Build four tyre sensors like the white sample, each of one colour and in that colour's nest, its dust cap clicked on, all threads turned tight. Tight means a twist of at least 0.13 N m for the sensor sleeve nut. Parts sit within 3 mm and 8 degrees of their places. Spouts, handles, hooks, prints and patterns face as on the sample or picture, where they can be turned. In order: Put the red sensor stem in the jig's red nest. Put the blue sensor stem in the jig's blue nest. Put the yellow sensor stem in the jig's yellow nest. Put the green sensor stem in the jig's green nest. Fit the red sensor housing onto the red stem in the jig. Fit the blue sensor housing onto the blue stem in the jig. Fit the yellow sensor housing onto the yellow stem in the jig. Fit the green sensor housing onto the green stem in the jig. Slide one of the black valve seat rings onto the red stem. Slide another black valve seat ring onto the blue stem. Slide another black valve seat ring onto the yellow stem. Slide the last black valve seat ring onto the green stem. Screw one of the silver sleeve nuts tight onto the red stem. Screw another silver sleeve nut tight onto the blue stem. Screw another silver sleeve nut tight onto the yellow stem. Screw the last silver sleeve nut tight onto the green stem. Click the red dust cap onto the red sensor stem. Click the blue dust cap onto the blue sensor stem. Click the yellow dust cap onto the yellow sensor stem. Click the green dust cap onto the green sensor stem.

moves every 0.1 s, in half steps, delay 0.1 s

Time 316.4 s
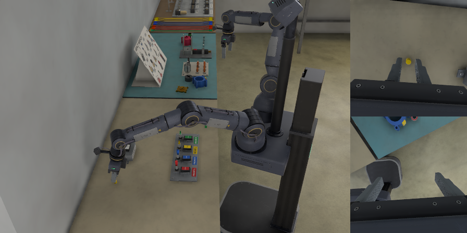C534 R572734761500600500542500591110e633666712 L423788547480598502508500600027e508713566

L502520500500500500500
L502508500
hold
hold
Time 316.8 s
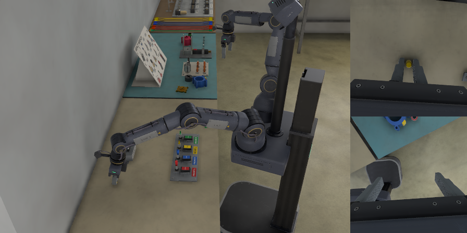C534 R572734761500600500542500591110e633666712 L423791547480598502508500600017e508714566

L502498500500500500489
hold
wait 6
L504498502
hold
